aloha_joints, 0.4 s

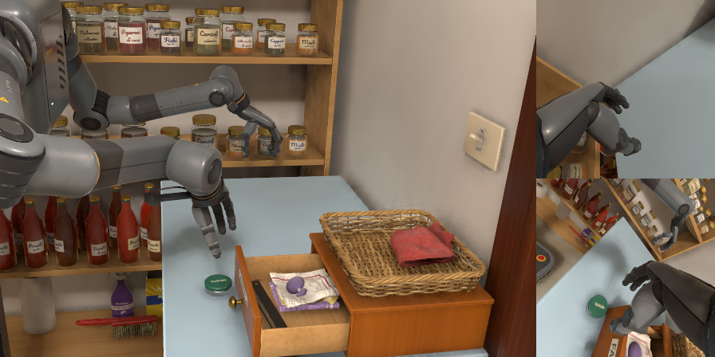R joints 18 79 -48 135 68 -37 -34, 424 -154 118, 25 -1 -97, 9 100 2, 69, tips 17 4 123, 27 90 125, 6 90 124, -16 90 121. L joints 8 34 -8 105 21 -72 25, 586 343 126, 0 -1 -100, -99 -12 0, 62, tips 17 -7 123, 27 -86 124, 6 -86 125, -16 -86 121. Torso joints 690. Base. Camera 342 -1144 630, 17 92 -36, 99 -16 4
[0.147, 0.593, -0.144, 1.830, 0.372, -1.253, 0.445, 0.65, 0.017, -0.007, 0.123, 0.027, -0.086, 0.124, 0.006, -0.086, 0.125, -0.016, -0.086, 0.121, 0.313, 1.371, -0.836, 2.360, 1.183, -0.648, -0.589, 0.72, 0.017, 0.004, 0.123, 0.027, 0.090, 0.125, 0.006, 0.090, 0.124, -0.016, 0.090, 0.121, 0.690, 0.000, 0.000, 0.000]

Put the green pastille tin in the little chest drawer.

[0.147, 0.593, -0.144, 1.829, 0.372, -1.253, 0.445, 0.65, 0.017, -0.007, 0.123, 0.027, -0.086, 0.124, 0.006, -0.087, 0.125, -0.016, -0.087, 0.121, 0.322, 1.323, -0.899, 2.315, 1.196, -0.645, -0.746, 0.77, 0.017, 0.001, 0.123, 0.028, 0.092, 0.124, 0.006, 0.092, 0.124, -0.016, 0.092, 0.121, 0.690, 0.000, 0.000, 0.000]
